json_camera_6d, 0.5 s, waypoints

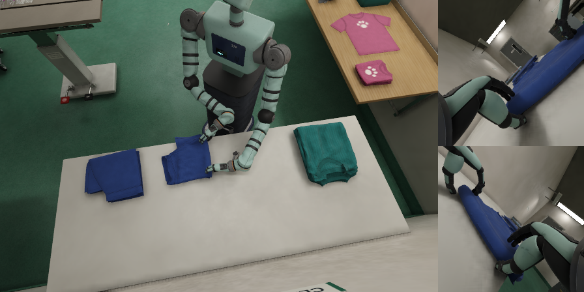R -82 -30 1222, -41 60 68, -69 28 -66, 43, tips 13 12 104, 17 68 106, 3 67 105. L -44 141 1150, -56 40 72, 81 8 58, 42, tips 13 -12 104, 17 -67 105, 3 -67 105. Base. Camera 1147, 0 -37 -93
{"right": {"position": [-0.082, -0.030, 1.222], "rotation": [0.594, 0.745, -0.303, -0.692, 0.282, -0.664], "gripper": 0.043, "thumb": [0.013, 0.012, 0.104], "index": [0.017, 0.068, 0.106], "middle": [0.003, 0.067, 0.105]}, "left": {"position": [-0.044, 0.141, 1.150], "rotation": [-0.178, -0.912, 0.369, 0.808, 0.079, 0.584], "gripper": 0.042, "thumb": [0.013, -0.012, 0.104], "index": [0.017, -0.067, 0.105], "middle": [0.003, -0.067, 0.105]}, "base": [0.000, 0.000, 0.000]}

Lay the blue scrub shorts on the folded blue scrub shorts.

{"right": {"position": [-0.086, -0.025, 1.224], "rotation": [0.594, 0.745, -0.303, -0.692, 0.281, -0.665], "gripper": 0.027, "thumb": [0.013, 0.019, 0.104], "index": [0.017, 0.058, 0.106], "middle": [0.003, 0.058, 0.105]}, "left": {"position": [-0.049, 0.144, 1.153], "rotation": [-0.178, -0.912, 0.370, 0.807, 0.080, 0.585], "gripper": 0.027, "thumb": [0.013, -0.019, 0.104], "index": [0.017, -0.058, 0.105], "middle": [0.003, -0.058, 0.105]}, "base": [0.000, 0.000, 0.000]}
